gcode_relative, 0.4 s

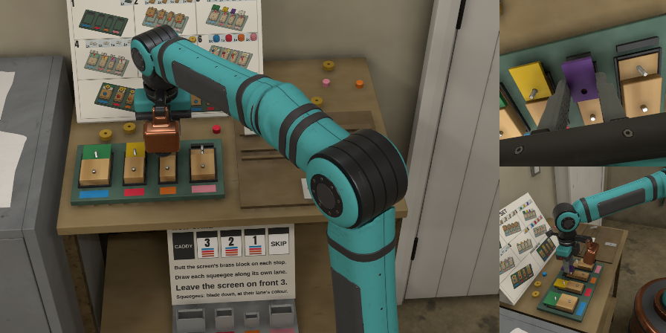R 680 176 61, 0 0 -100, -31 -95 0, 31. Camera -591 485 1211, 68 -26 -69, -37 -93 -1

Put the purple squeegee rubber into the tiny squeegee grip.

G91 G1 X-0.4 Y-0.6 Z-17.5 A0.0 B-0.4 C0.5 S0.0
